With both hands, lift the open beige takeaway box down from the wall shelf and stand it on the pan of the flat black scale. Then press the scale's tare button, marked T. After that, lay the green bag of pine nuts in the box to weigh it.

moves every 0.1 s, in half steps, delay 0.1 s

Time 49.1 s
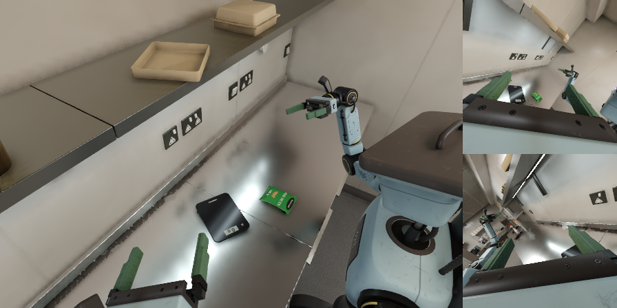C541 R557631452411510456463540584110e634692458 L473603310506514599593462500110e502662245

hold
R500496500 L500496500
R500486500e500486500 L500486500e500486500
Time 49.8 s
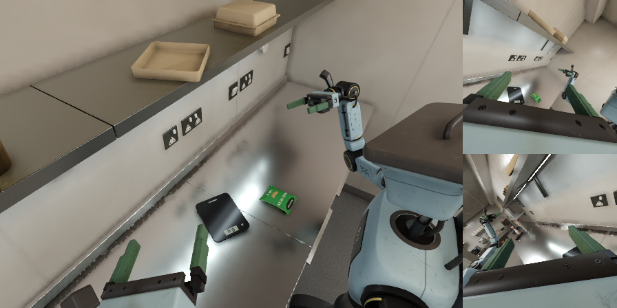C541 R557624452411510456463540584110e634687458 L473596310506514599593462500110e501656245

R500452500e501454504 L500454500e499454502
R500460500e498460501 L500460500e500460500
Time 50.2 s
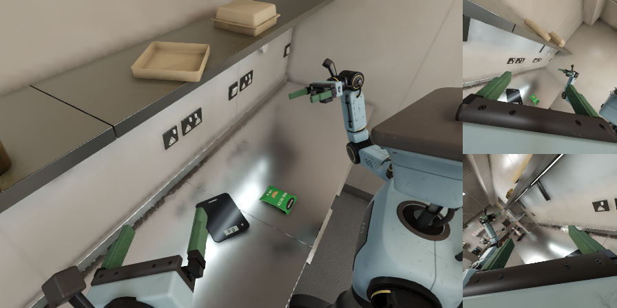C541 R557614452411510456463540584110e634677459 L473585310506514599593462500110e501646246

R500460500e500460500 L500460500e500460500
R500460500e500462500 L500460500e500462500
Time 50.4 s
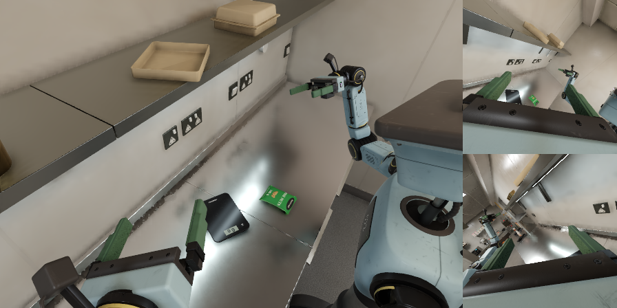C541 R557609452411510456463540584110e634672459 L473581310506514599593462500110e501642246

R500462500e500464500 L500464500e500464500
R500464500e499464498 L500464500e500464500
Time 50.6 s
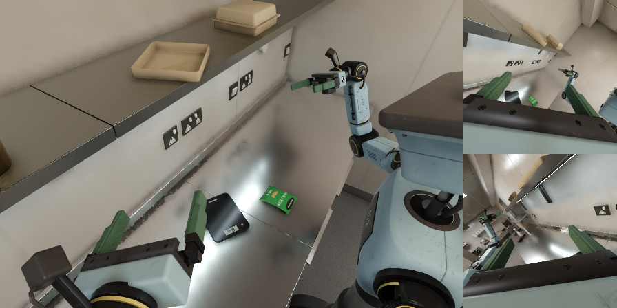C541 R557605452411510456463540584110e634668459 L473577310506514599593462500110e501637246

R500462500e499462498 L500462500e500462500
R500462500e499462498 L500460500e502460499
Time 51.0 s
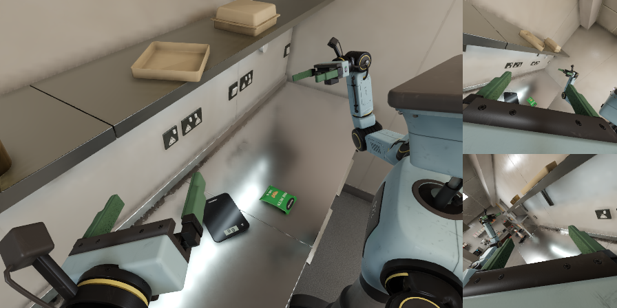C541 R557596452411510456463540584110e634659458 L473568310506514599593462500110e501629246

R500484500e501482496 L500484500e503484497
hold
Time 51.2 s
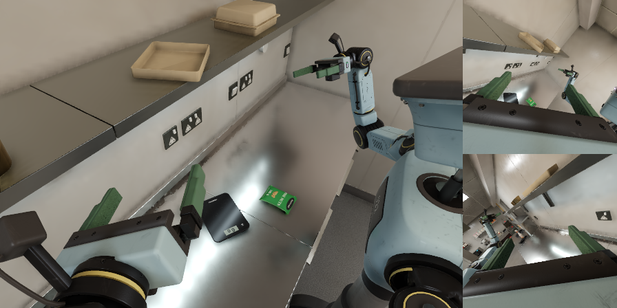C541 R557594452411510456463540584110e634655458 L473565310506514599593462500110e501625245

hold
hold
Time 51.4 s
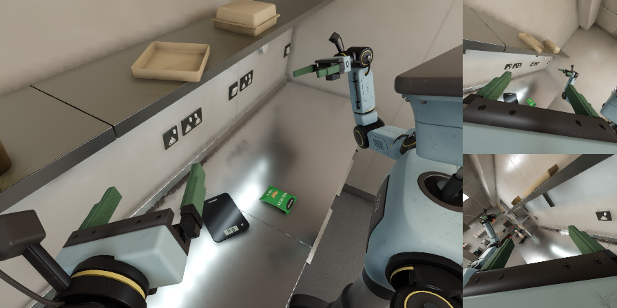C541 R557594452411510456463540584110e634655458 L473565310506514599593462500110e502624245

hold
hold
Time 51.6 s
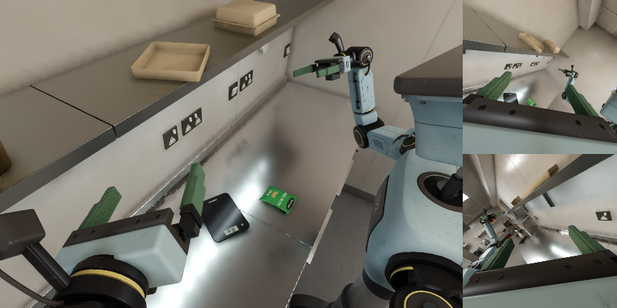C541 R557593452411510456463540584110e634655458 L473565310506514599593462500110e502624245

R487492499501502498500 L501500518499500502500
R471484499503502497500 L502498539497502505500
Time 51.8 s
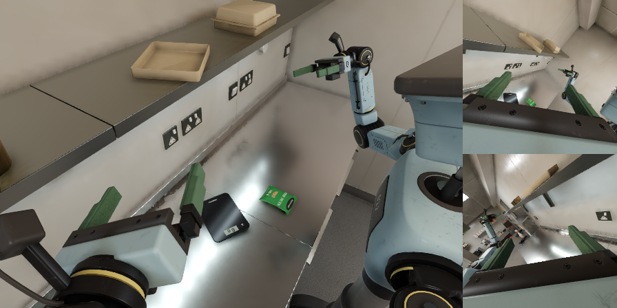C541 R557593452411510456463540584110e634655458 L473565310506514599593463500110e502624245

R449472501507504494500 L503496567494504508500
R430460502508506492480 L503496590490504509480
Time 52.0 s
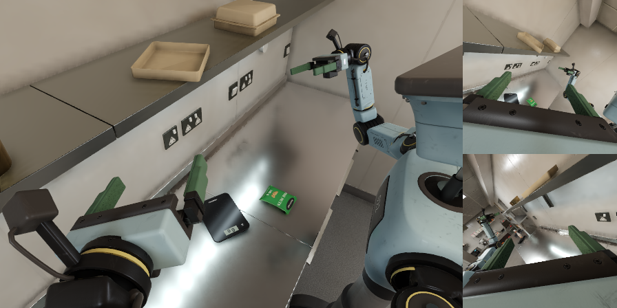C541 R553591452411513457464539585110e633652459 L474565316506516599594465500110e500624247

R422454502508508490500e449424528 L504496600490504511500
R418452501510508489467e433426520 L506496604490504511465
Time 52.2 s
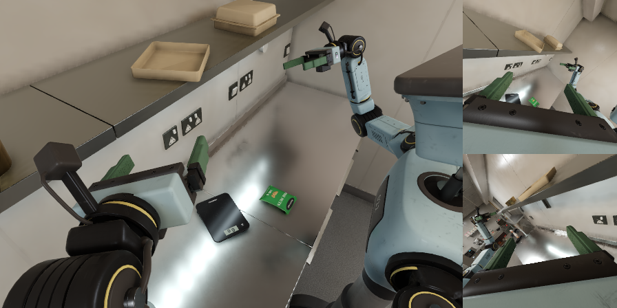C541 R544586452410518460468537587096e630644463 L474564327507520598595468499098e498621253

R417452499510508489500e422428510 L506496602490504511500
R417452499510508489474e418430501 L504496602491504513474
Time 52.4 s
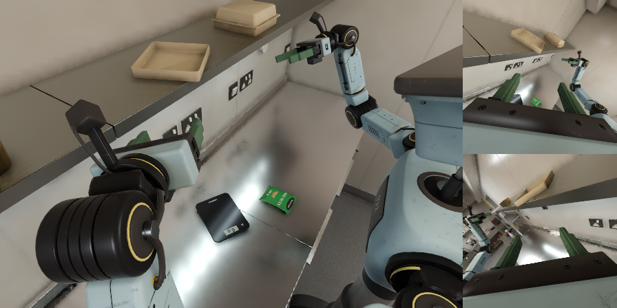C541 R535581452410523463472535589070e623636465 L475564338508524597596472499070e495618260

R417452499512510489500e417430493 L504496602491504513500
R418454501512510489474 L504496600490502511474
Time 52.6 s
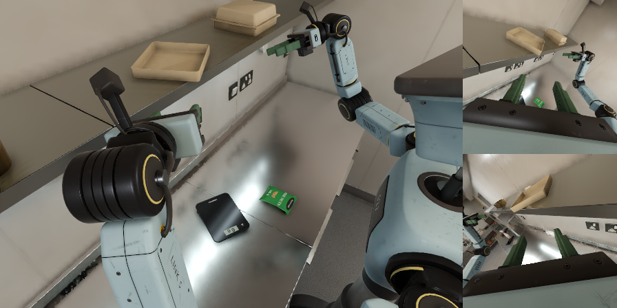C541 R529577452410527466475533591056e614628465 L476564347508528596597476498056e493615268

R415454499512510489500 L506496602488504511500
R413456500513510486486 L506494604488504511485
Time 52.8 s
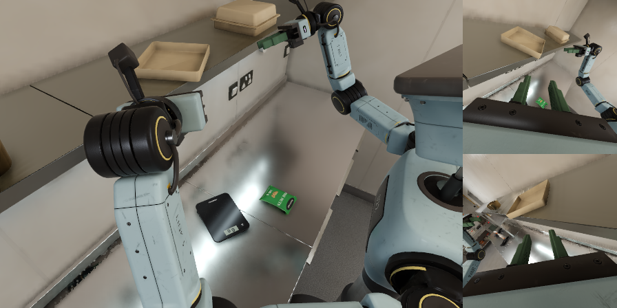C541 R517571452410534471481529594030e605620464 L476563361508533594598481498030e492611276

R414460502515512486500 L505494604490504511500
R414466502517514485500 L504496602491504513500
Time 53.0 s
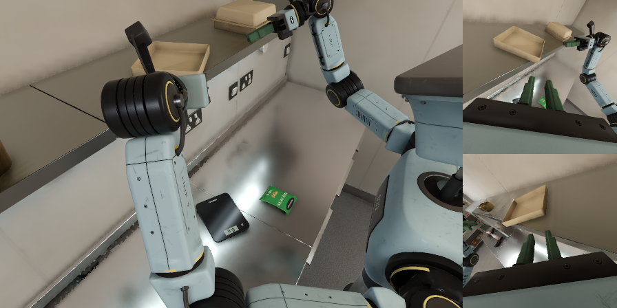C541 R508567453411540477486525596022e597611461 L477563373509538592599486497022e492606285

R414474504521514484500 L504496602491504513500
R421480506522516482500 L505494600490502511500
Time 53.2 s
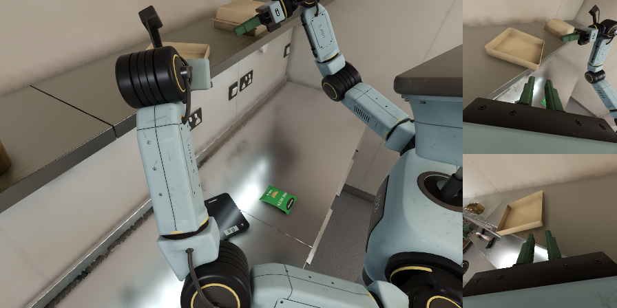C541 R498563453413546484492519598022e589601456 L478563384509542591599490495022e494601293

R429488506522516482500 L506494602490502511500
R437492506521514484500 L504496596490504511500
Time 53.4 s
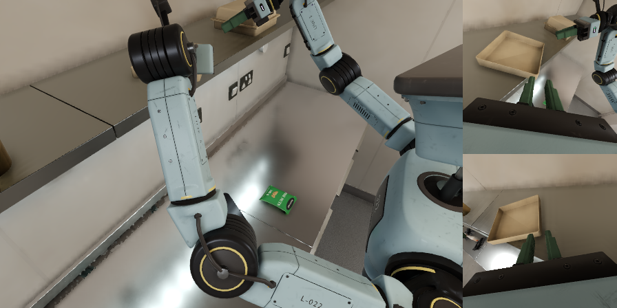C541 R490561454416554493499511599022e583592449 L478562396508546589600494494022e497595302

R454496506515512488500 L503496574494502508500
R471498501513508493500 L502496549498502507500
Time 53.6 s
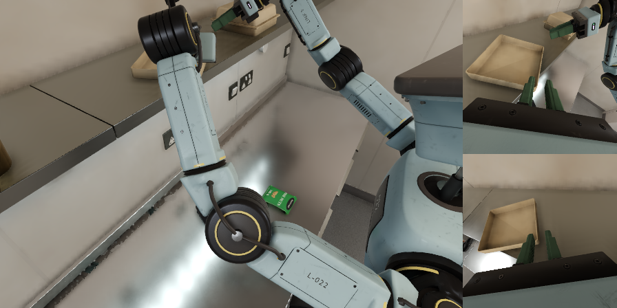C541 R484560455419558501505504600022e579584441 L479562406508549587600498492022e502589311

R487500499507504496500 L499498521499500504500
hold
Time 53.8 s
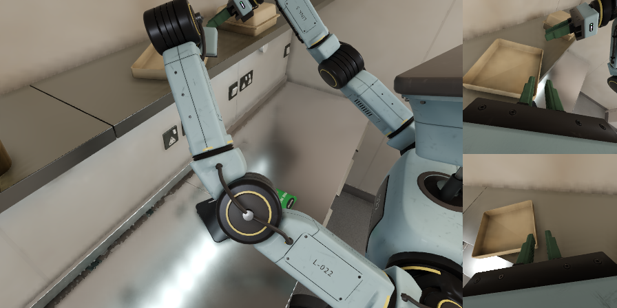C541 R481560455420560506507500600022e576580436 L479562410507550586600500492022e505585316

R498500499
hold
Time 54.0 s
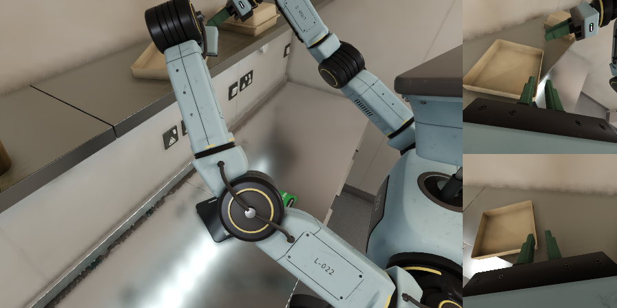C541 R481560455421560506508500600022e576579435 L479561410506550586600500492022e506584317

L500500500
L500502500
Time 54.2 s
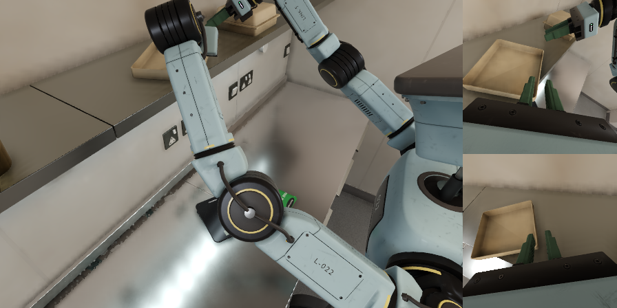C541 R481560455421560506508500600022e576579435 L479562410506550586600500492022e506585317

R493506498 L501506504
R486514493 L501514510
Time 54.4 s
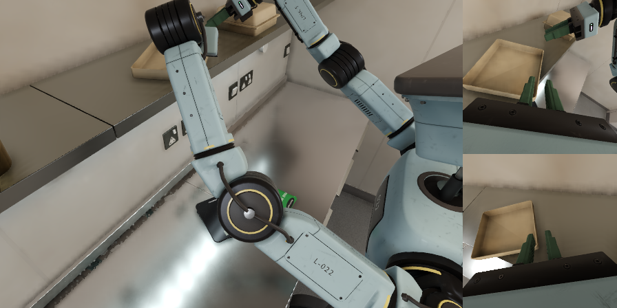C541 R481560455420560506508500600022e576579435 L479562410506550586600500493022e506585317

R474526488 L503526518
R465532486 L502536524
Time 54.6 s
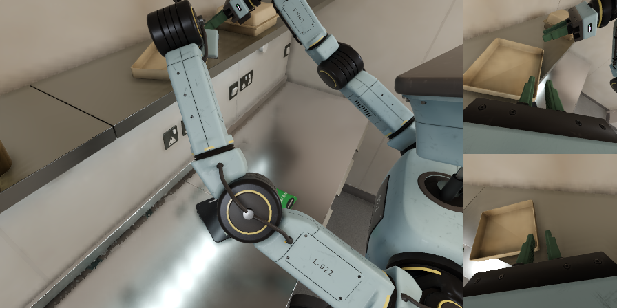C541 R479562454421560506508500600022e575580434 L479564412506550586600500493022e506586317

R466534488 L502536524
R474534494500502500497 L503532520500502500497
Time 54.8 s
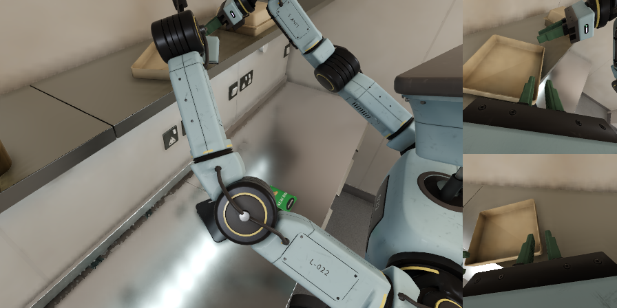C541 R475566453421560506508500600022e573581434 L479568414506550586600500493022e505589318

R481530499 L502528516
R486528502500500500497 L502524514
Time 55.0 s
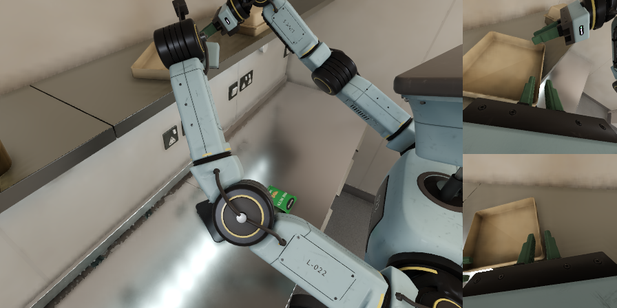C541 R472570452421561507508500600019e572584433 L480571416507550586600500492019e504591319

R490520501 L501518510500500500497
R494514500500500500497 L500510506
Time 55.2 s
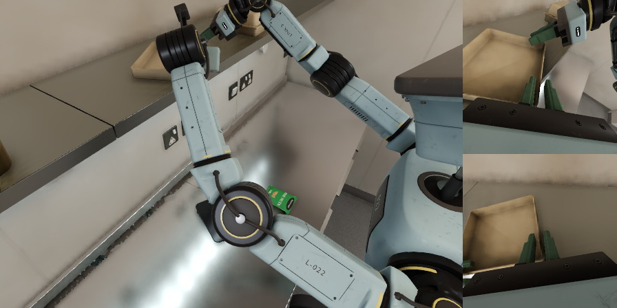C541 R471573453421560507508500600017e571585434 L480574418507550586600500492016e504593319

L501504502500500500497
R500500500500500500497 L500502500
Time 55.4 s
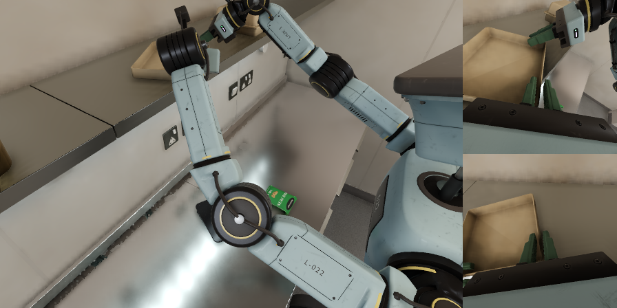C541 R470574452421561507508500600014e571587434 L480575418507550586600500492013e504594319

L500500500500498500497
R500500500500500500497
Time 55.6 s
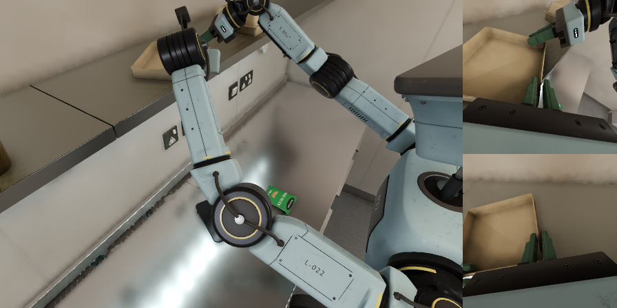C541 R470574453421561507508500600011e571587434 L480575418507550586600500492013e504594319

R500500500 L500500500499500498497
R500500500500500500497
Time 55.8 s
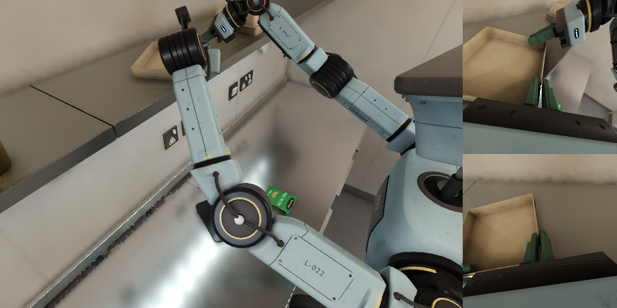C541 R470574452421560507508500600006e571587434 L480575419506550586600500493003e504594319

L500500500500500500497
hold
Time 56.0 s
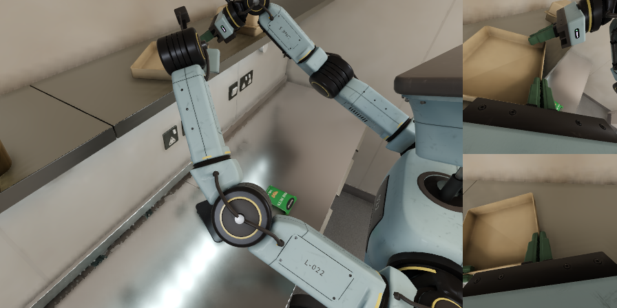C541 R470574452421560506508500600002e571587434 L480575419507550586600500492003e504594319

hold
L500500500500500500508
hold
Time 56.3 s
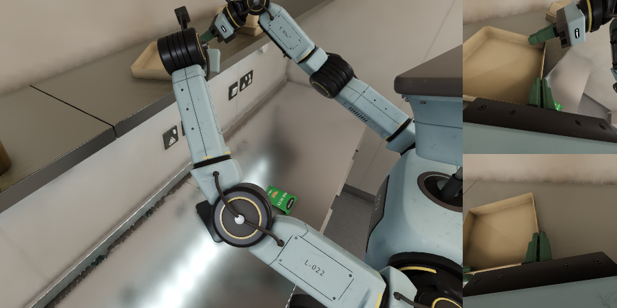C541 R470574452421560506508500600002e571587434 L480575419507550586600500492002e504594319

hold
hold
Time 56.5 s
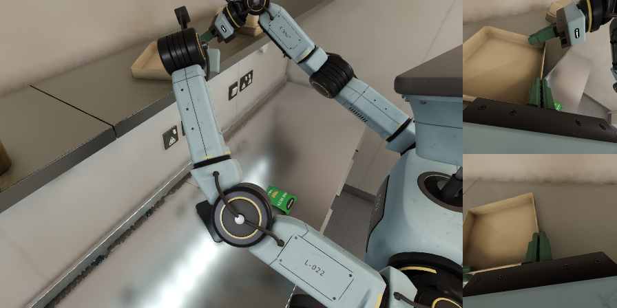C541 R470574452421560506508500600002e571587434 L480575419507550586600500492003e504594319

hold
R511486495 L511486493
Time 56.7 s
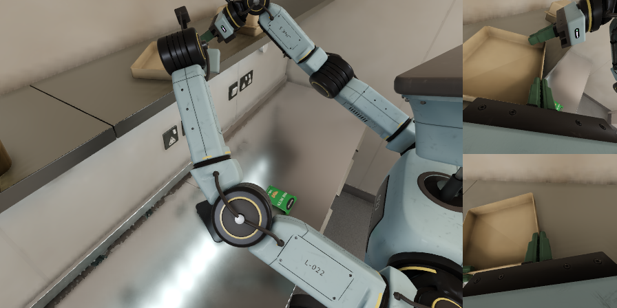C541 R470574452421561506508500600002e571587434 L480575419507550586600500492003e504594319

R523474486 L525474485
R547476473501500502500 L549476473e487512483
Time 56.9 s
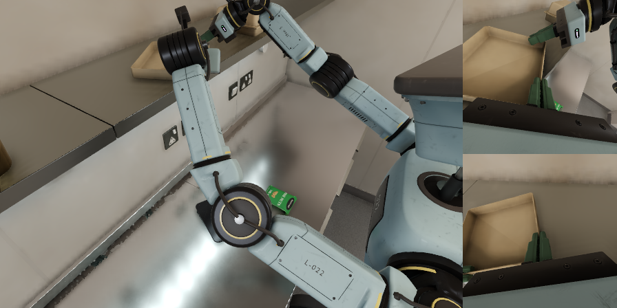C541 R471573452421561506508500600002e571586435 L481574418507550586600500492003e504594319

R569486463 L570488461
R584494459e537544554 L584496457
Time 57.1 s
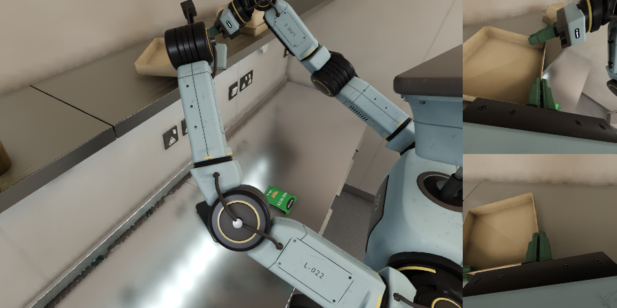C541 R476570449420560506507500600002e574588438 L485571415506550586600500493003e502594317

R590498456 L591500453
R593500451 L594502448
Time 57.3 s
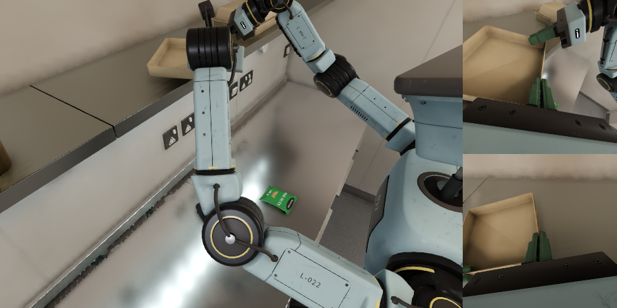C541 R485569444420560506507500600002e578592445 L494570411506550587600500493003e500598313

R595498450 L598502447
R595498452498500501500 L598500449498500501500
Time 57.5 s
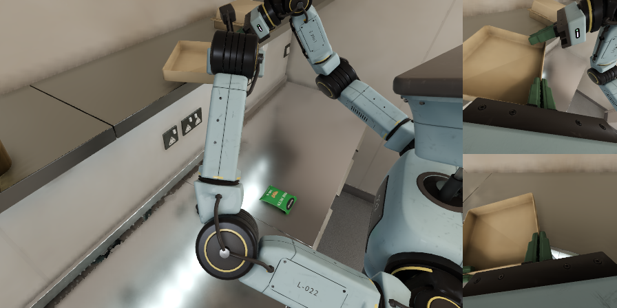C541 R495570439420560506507499600002e582596449 L505570405506549587600500493003e498600309

R593500453498500501508 L596502450
R594506455e556492531 L595510452
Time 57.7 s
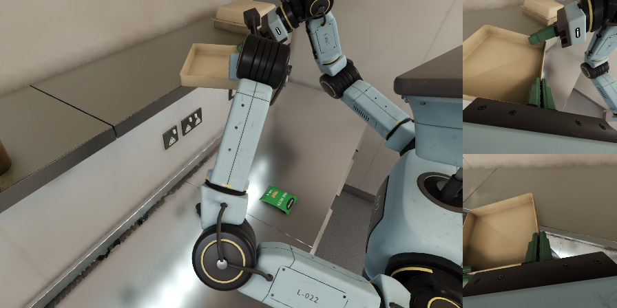C541 R505569433420560506507500600002e587597453 L515570400505549587600500494003e497600306

R590516456500500500500e571486535 L593520453
R578542465e564506533 L580544465498500499500
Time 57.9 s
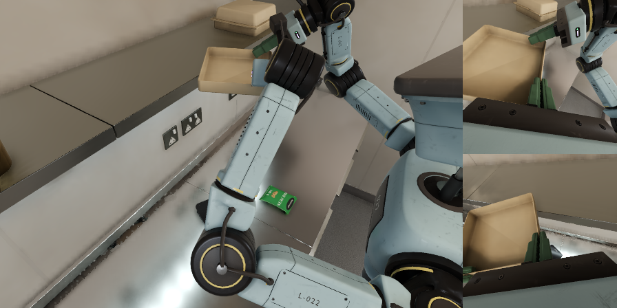C541 R516570428420560505507500600003e592597456 L526571394505549587600501494003e496599304

R557572481 L561572480
R525594502498498499500 L527592499
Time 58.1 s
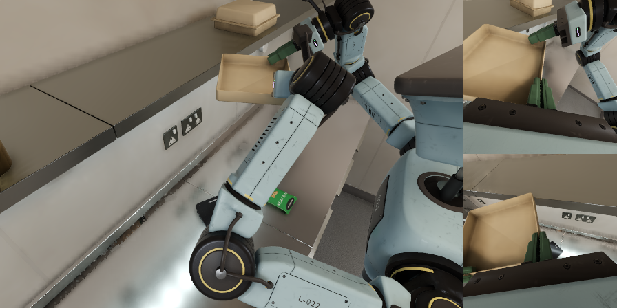C541 R525574423420560505506499600003e599597460 L535575390504549587600501495003e496600302

R496602518 L498602515498500499500
R480604526 L483604523
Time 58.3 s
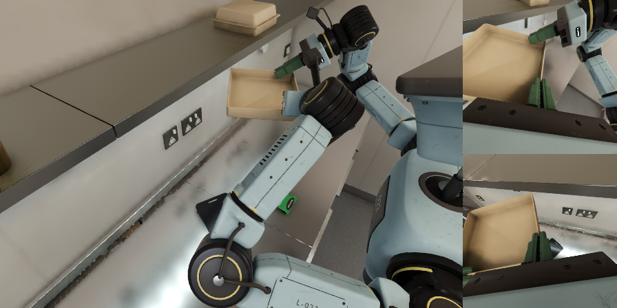C541 R529584423420560504505500600003e605604463 L539585389504549587600501495003e495606302

R476602527 L480602526
R477600529e531570506 L480600526
